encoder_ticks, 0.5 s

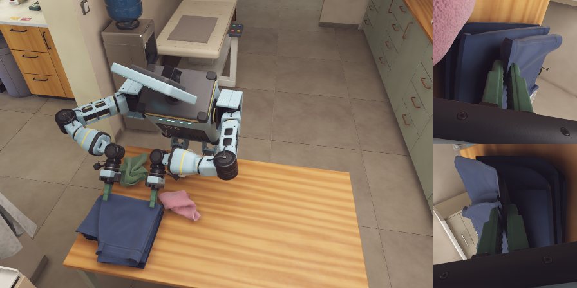R joints 120 53 -98 129 -150 72 -5, 566 -202 880, 79 5 -61, -61 -3 -79, 8. L joints 122 14 -99 113 -145 96 14, 554 14 883, 79 6 -60, 60 3 80, 7. Torso joints 329. Base. Camera 1281 477 2033, -70 -17 -69, -24 97 0
3412,2653,933,3514,344,2870,1993,8,3434,2210,923,3333,397,3138,2206,7,329,0,0,2048

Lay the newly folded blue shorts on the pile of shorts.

3400,2651,930,3538,324,2891,2011,5,3427,2216,916,3361,388,3155,2224,4,329,0,0,2048
